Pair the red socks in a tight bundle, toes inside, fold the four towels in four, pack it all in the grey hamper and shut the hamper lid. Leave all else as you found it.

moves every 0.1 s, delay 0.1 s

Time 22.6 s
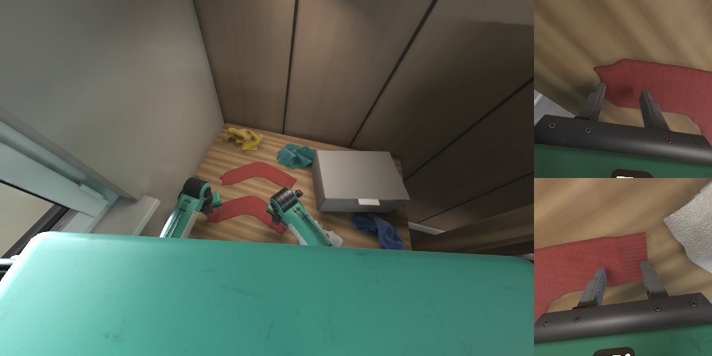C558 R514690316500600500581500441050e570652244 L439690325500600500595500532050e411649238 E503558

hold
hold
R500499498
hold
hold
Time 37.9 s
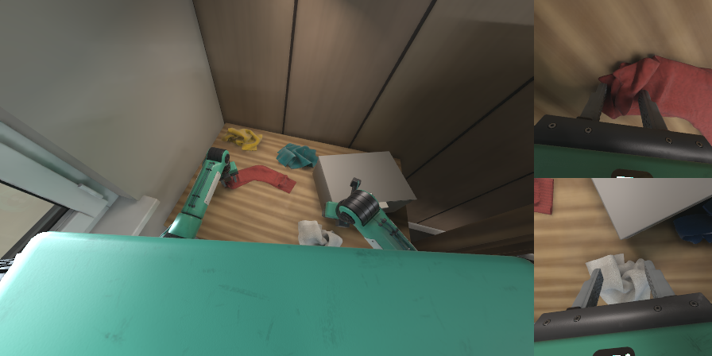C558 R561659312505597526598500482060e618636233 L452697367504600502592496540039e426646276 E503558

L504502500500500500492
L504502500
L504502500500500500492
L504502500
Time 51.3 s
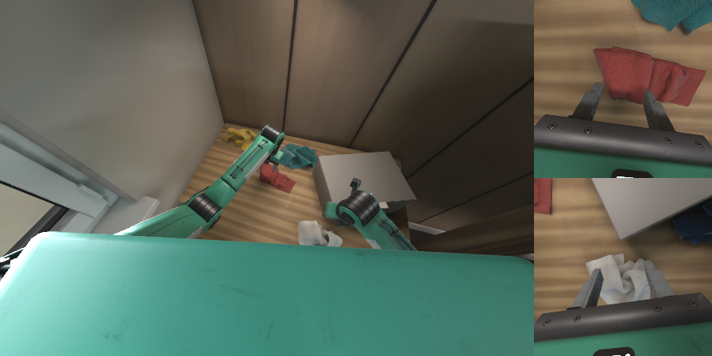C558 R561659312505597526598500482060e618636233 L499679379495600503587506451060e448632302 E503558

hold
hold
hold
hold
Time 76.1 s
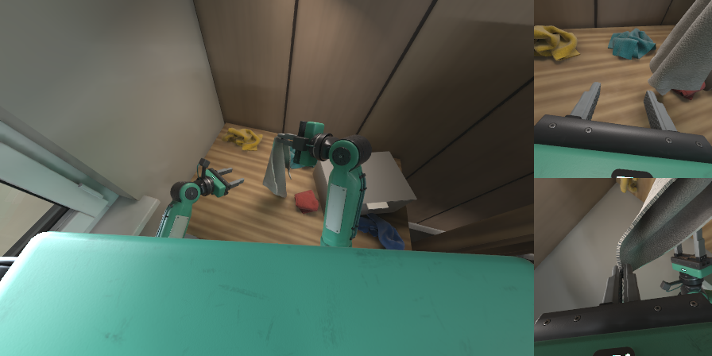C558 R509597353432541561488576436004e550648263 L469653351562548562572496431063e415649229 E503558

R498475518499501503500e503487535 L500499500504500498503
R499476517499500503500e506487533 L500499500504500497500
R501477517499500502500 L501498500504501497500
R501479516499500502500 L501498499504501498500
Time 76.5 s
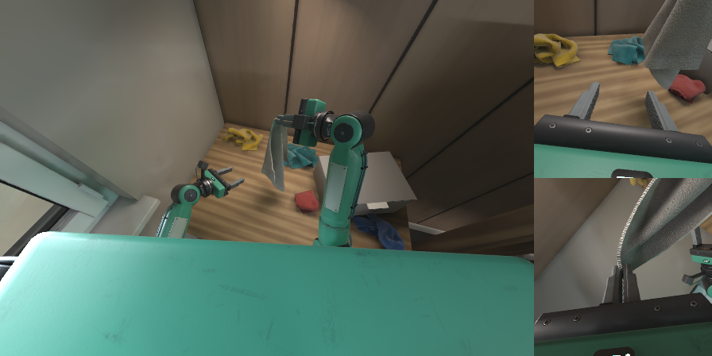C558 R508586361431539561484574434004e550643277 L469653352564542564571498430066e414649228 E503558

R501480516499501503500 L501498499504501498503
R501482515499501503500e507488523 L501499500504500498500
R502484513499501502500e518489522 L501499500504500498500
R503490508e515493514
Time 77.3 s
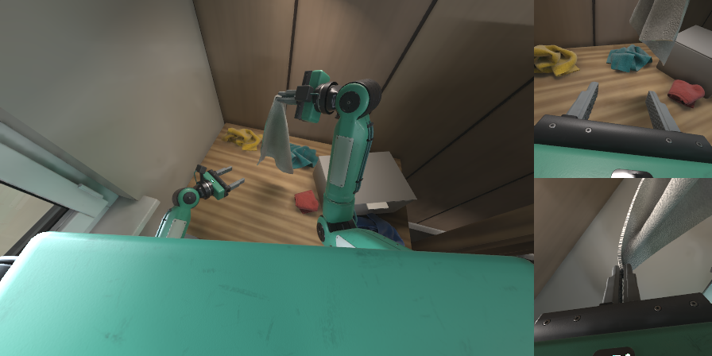C558 R508576370430538560480571432004e553636291 L469653352567534566570500429069e412648226 E503558

hold
L501499500
R502500498 L502499500
hold
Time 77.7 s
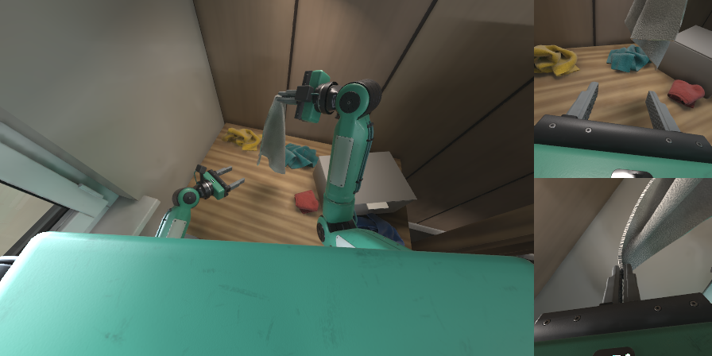C558 R508576370430538560480571432004e553636291 L469653352567534566570500429069e413648226 E503558

hold
hold
R501499499
hold
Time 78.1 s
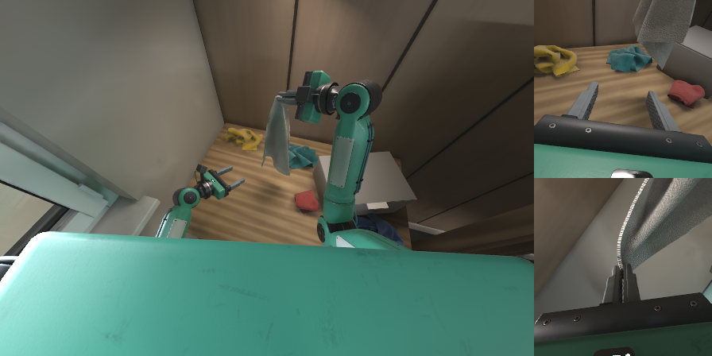C558 R508576370430538560480571433004e553636291 L469653352567534566570500429069e413648226 E503558

hold
hold
hold
hold
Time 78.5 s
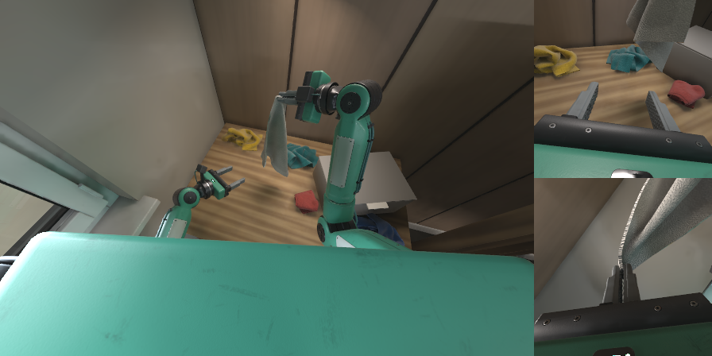C558 R509576370430538560480571432004e553636291 L469653352567534566570500429069e413648226 E503558

hold
hold
hold
hold
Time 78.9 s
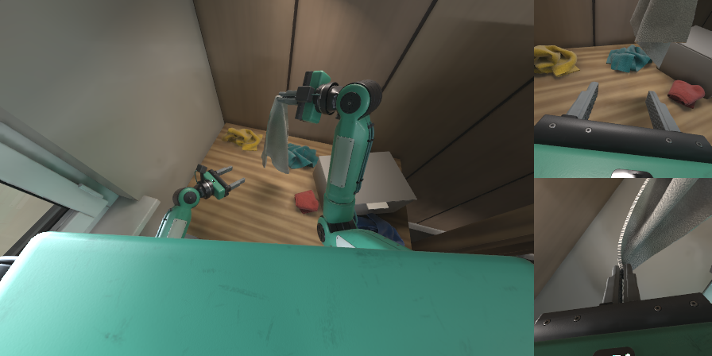C558 R509576370430538560480571433004e553636291 L469653352567534566570500429069e413648226 E503558

hold
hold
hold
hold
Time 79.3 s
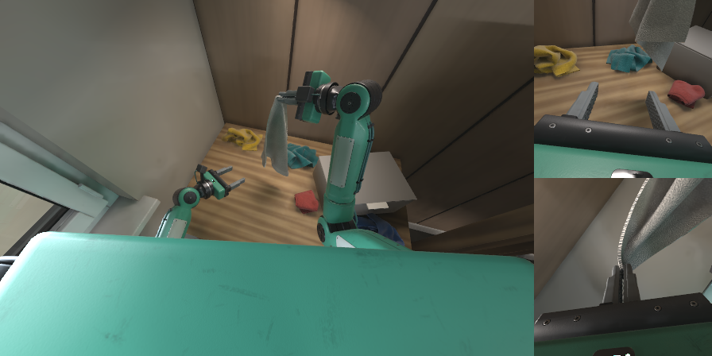C558 R509576370430538560480571433004e553636291 L469653352567534566570500429069e413648226 E503558

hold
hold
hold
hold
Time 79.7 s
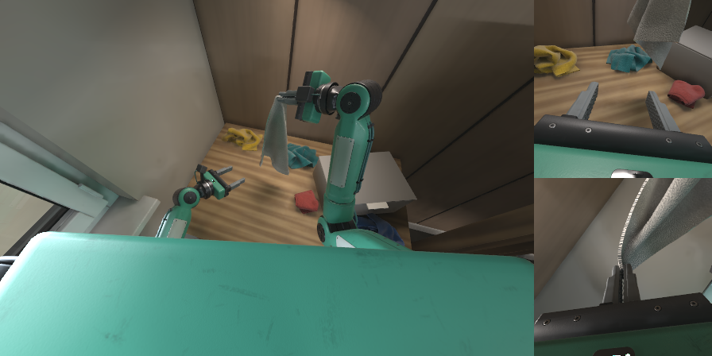C558 R509576370430538560480571433004e553636291 L469653352567534566570500429069e413648226 E503558

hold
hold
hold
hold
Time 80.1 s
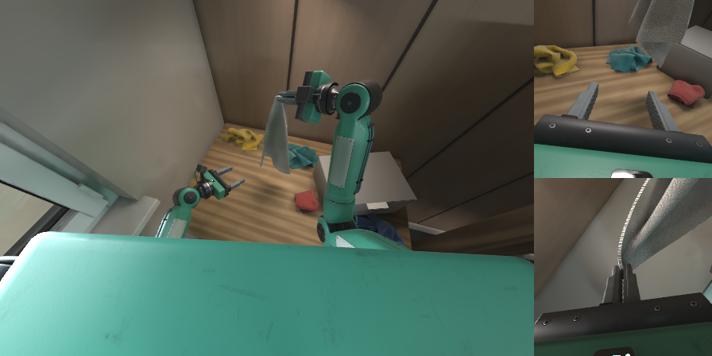C558 R509576370430538560480571433004e553636291 L469653352567534566570500429069e413648226 E503558

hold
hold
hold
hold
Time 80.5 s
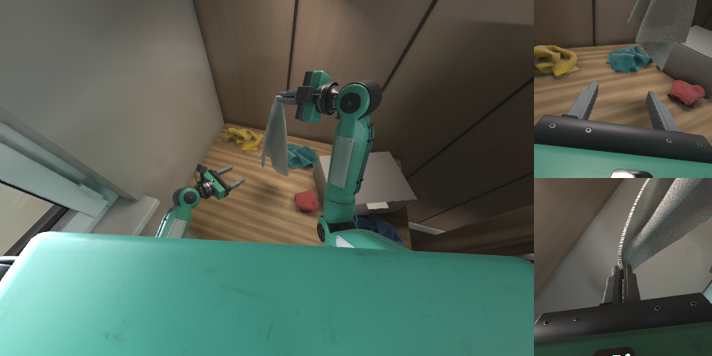C558 R509576370430538560480571433004e553636291 L469653352567534566570500429069e413648226 E503558

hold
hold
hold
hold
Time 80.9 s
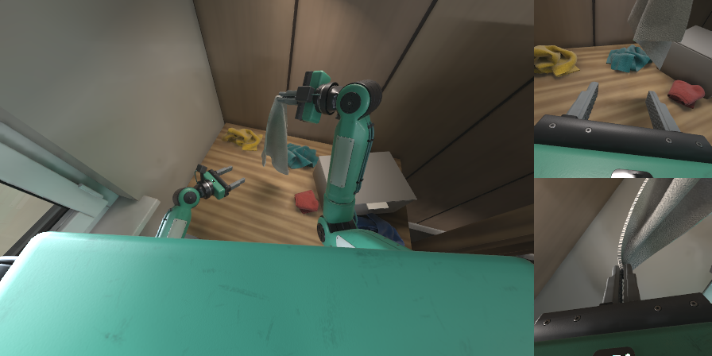C558 R509576370430538560480571433004e553636291 L469653352567534566570500429069e413648226 E503558

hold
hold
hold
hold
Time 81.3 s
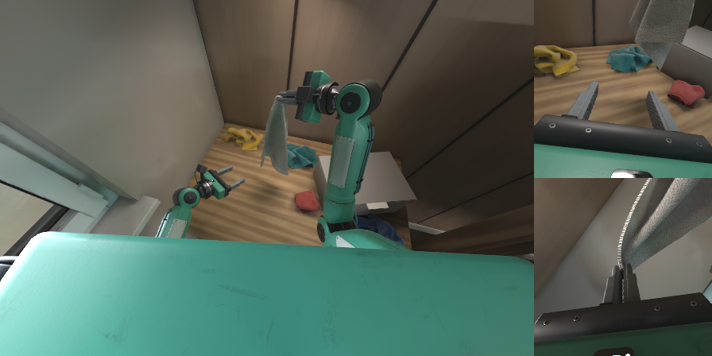C558 R509576370430538560480571433004e553636291 L469653352567534566570500429069e413648226 E503558

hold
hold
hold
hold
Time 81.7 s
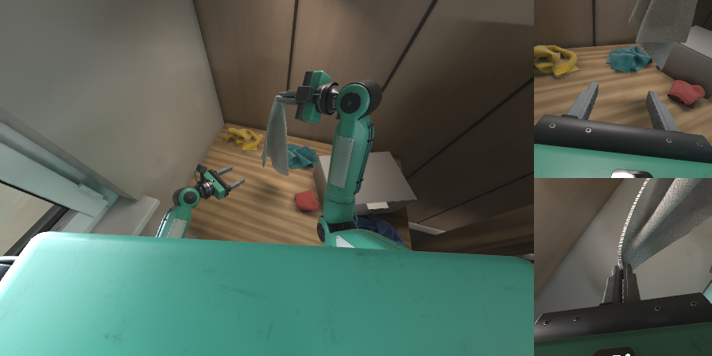C558 R509576370430538560480571433004e553636291 L469653352567534566570500429069e413648226 E503558

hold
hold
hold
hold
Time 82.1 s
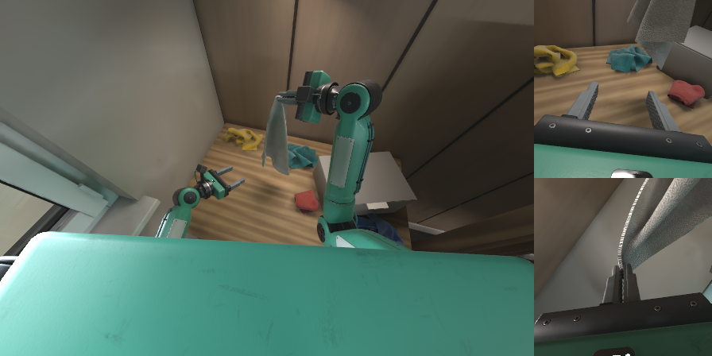C558 R509576370430538560480571433004e553636291 L469653352567534566570500429069e413648226 E503558

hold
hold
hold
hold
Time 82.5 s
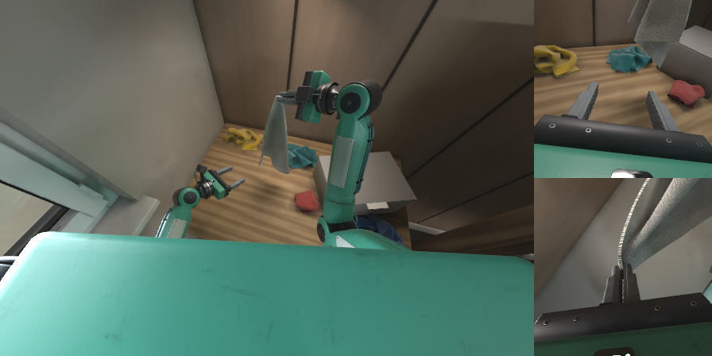C558 R509576370430538560480571433004e553636291 L469653352567534566570500429069e413648226 E503558

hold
L507490490503496497500
L513481481506492494496
L517477478508490493500
L518478483508490493497
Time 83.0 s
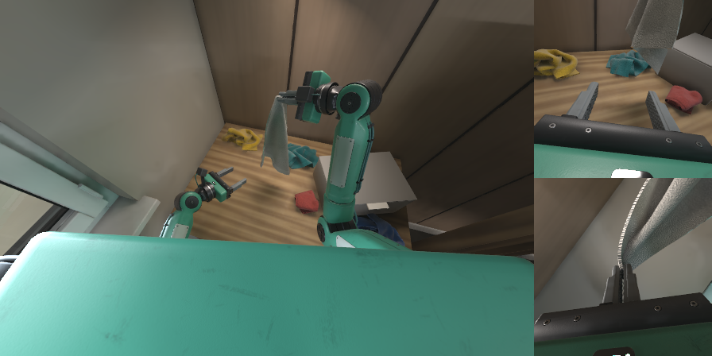C558 R509576370430538560480571432004e554636291 L472649348564529571574500433066e418648220 E503558

L519481489508490494500e542497474
L520483493507490495500e544497479
L521484496507490496500e542496483
L521484497507491496497e540495486
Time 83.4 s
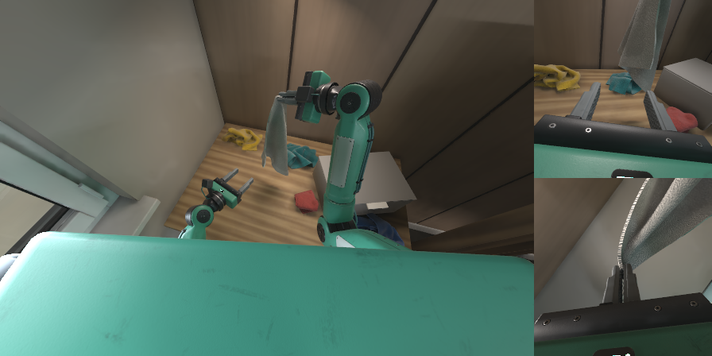C558 R509576370430538560480571432004e553636291 L479641344555516582583500444063e434647209 E503558

L522485498506491496500e539493489
L521486499506492496500e534494492
L513492500504495498500e521496496
L505497500e508499499
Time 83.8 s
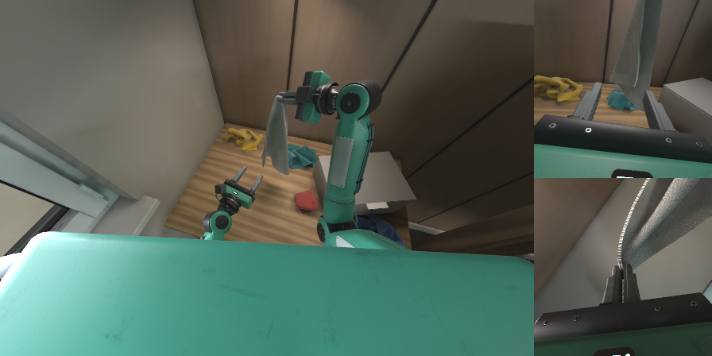C558 R509576370430538560480571433004e553636291 L488635344544505589590500456060e449644204 E503558

Le500500501
hold
hold
L500499498
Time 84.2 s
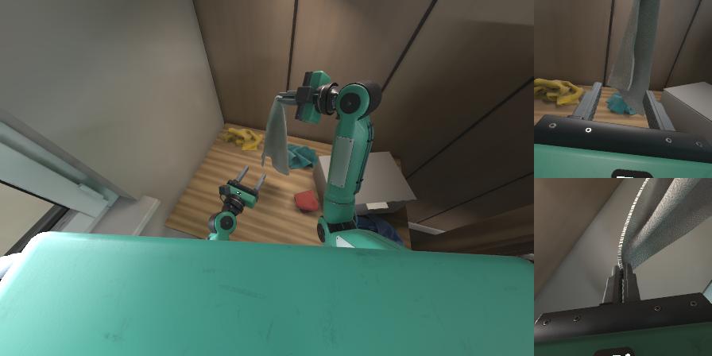C558 R509577370430538560480571432004e553636291 L490634344543504590590500457060e451644204 E503558

hold
L499500498
L499500498
hold
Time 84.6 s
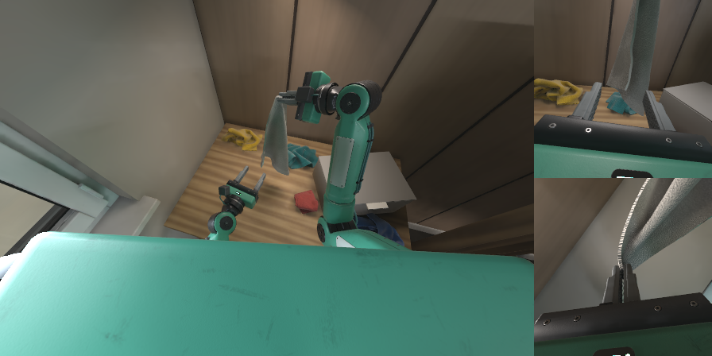C558 R509577370430538560480571433004e553636291 L489635344543504590590500457060e451644203 E503558

hold
hold
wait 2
L506501510500500499495
L512502520500500499491e508509524
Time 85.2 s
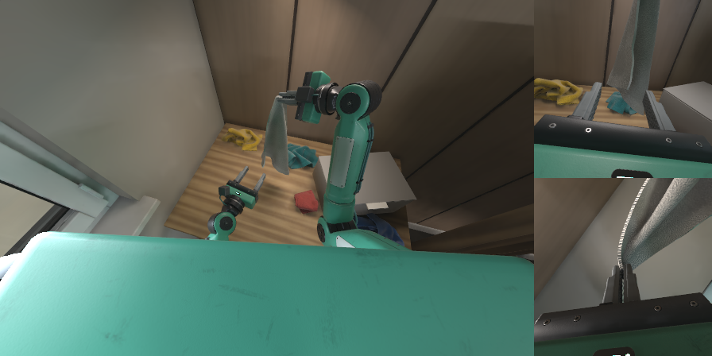C558 R509577370430538560480571433004e553636291 L489635344543504590590500457060e451644203 E503558

L515502524e508510528
L514502522500500501496e506508525
L511502517e503506521
L508501512500500500491e499505517
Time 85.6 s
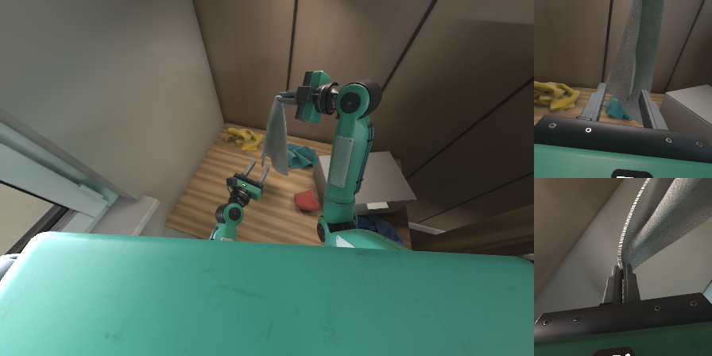C558 R509576370430538560480571432004e553636291 L495636353543503590590500457047e453647213 E503558

L504500507e499503511
L502500503e500502506
Le501501503
L500499499
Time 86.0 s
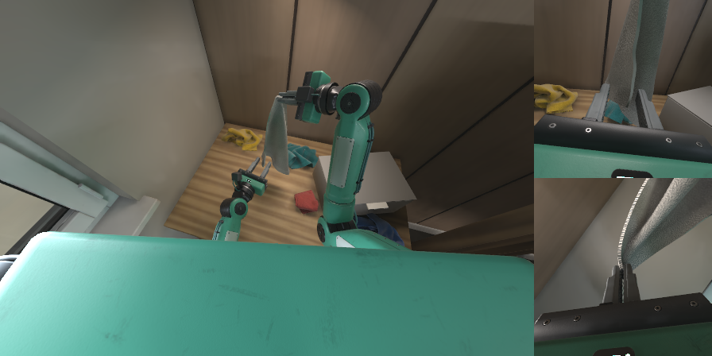C558 R509576370430538560480571433004e553636291 L497636357543503590590500457038e453648218 E503558

L499498499500499500486
hold
L500499499500500500500
hold
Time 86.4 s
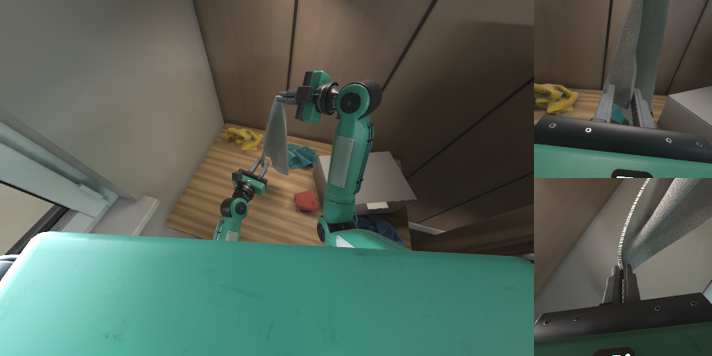C558 R509576370430538560480571433004e553636291 L497636357542504590591500458024e454648217 E503558

L500499499500500500490
L500499499500500500490
L500499499500500500496
hold
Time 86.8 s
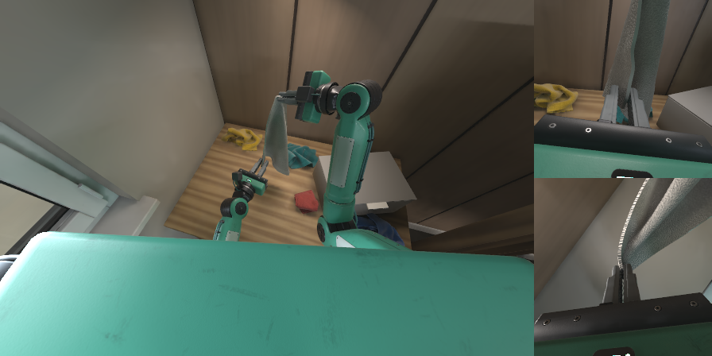C558 R509576370430538560480571432004e553636291 L497636357543504590590500457014e454648217 E503558

hold
hold
L500499498500500500495
L500499498500500500495
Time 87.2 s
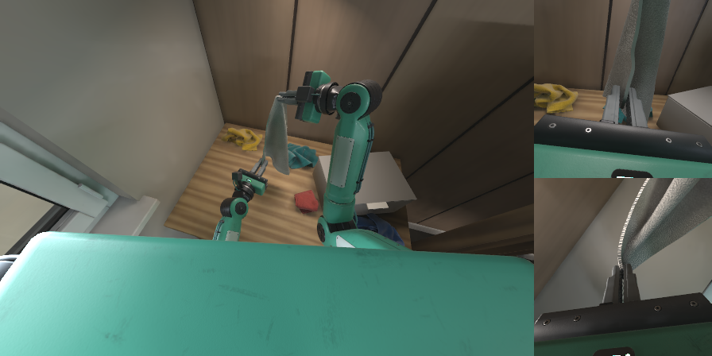C558 R509576370430538560480571433004e553636291 L497636357543504590590500457003e454648218 E503558

hold
hold
hold
hold
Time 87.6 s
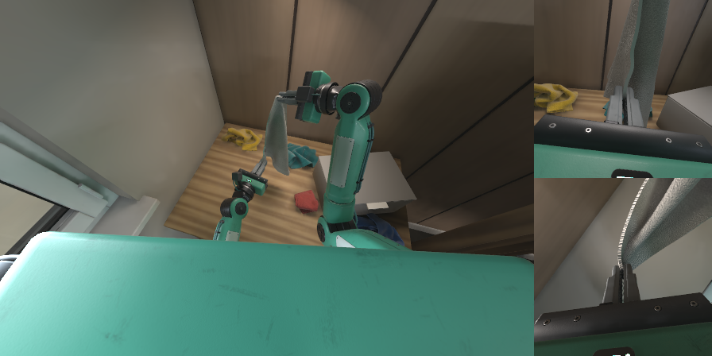C558 R509576370430538560480571433004e553636291 L497636357543504590590500457003e454648217 E503558

hold
hold
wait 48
L499499500
hold
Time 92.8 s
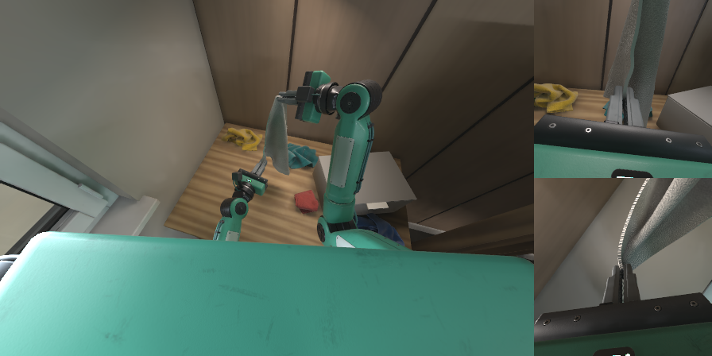C558 R509576370430538560480571433004e553636291 L497636357543504590590500457003e454648217 E503558

hold
hold
R502503495499501499500 L494498500500502506500
R504507492498502498500 L487496500500505512500
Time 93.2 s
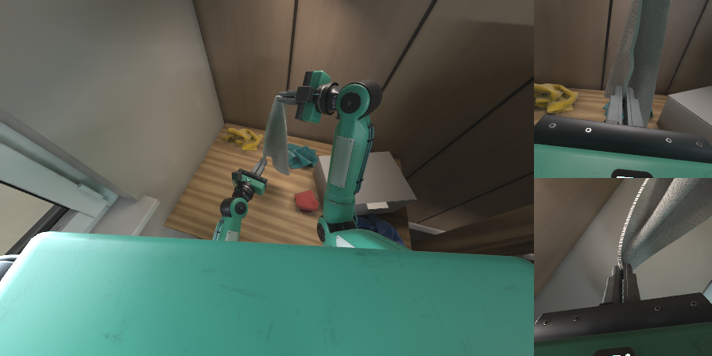C558 R509576370430538560480571432004e553636291 L497636357543504590590500457003e454648218 E503558

R505510490498502497500 L483494501500506515500
R504510490498502497500 L483495501499506516500
R505510490498502497500 L485495501499506516500
R505510491498502497500 L485495501499506515500
